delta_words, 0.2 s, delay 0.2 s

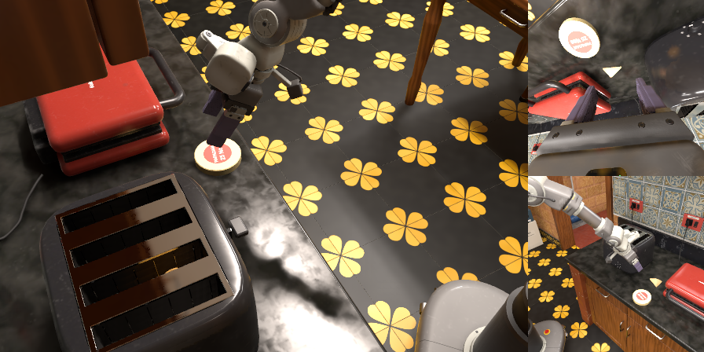R -90 581 637, -49 87 -6, 16 2 -99, 70. Camera 758, 0 75 66, 100 0 0

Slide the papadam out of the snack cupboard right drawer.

R left 39 down 71 away 70 tipnear 1 cw 6 tipleft 5
